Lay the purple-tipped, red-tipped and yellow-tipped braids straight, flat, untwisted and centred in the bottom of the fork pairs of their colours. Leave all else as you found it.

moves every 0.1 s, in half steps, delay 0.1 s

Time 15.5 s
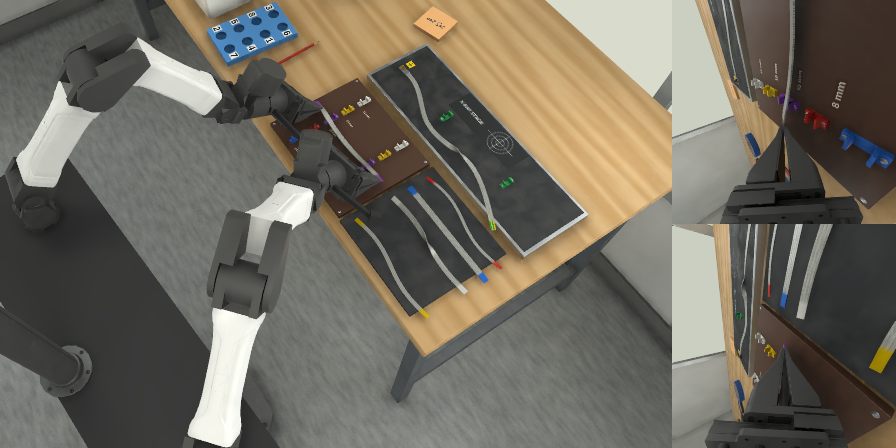C564 R515773412559559556452581465001 L485773459556558560455582463002

R511516507 L511516513
R508510505 L509510507
L507504507500498498500
R508504503
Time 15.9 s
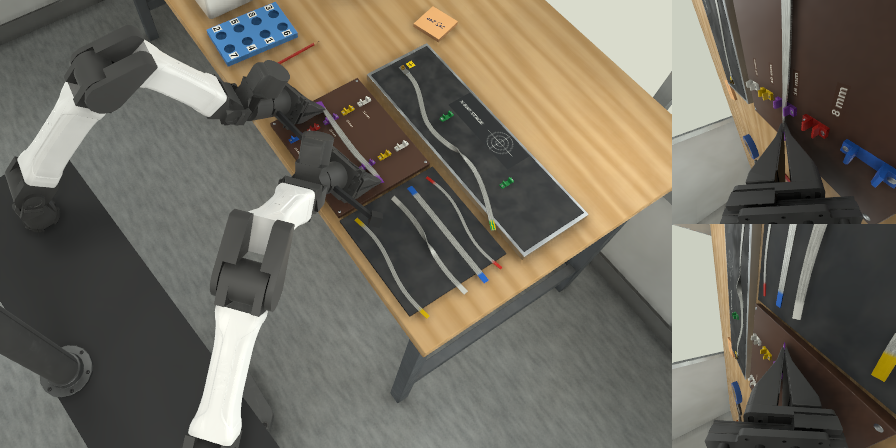C564 R515775413559559556452580465001 L486774460556557560456582463002

R506504502
hold
L500508502500498500500
R500498496502502500500 L498516498498496502500
R496492494502504498500 L494522498498496504500
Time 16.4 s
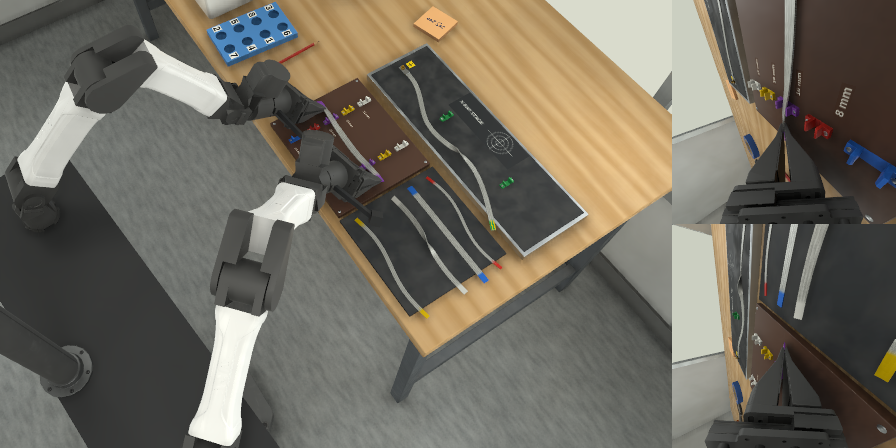C564 R515774414559559556452581466001 L486774459556557560456582463002

R497492488 L496518500
R497488490502504500512 L502508502500498502511
R496482496 L506498502500498500500
R495488494500502502500 L504492502500498498500
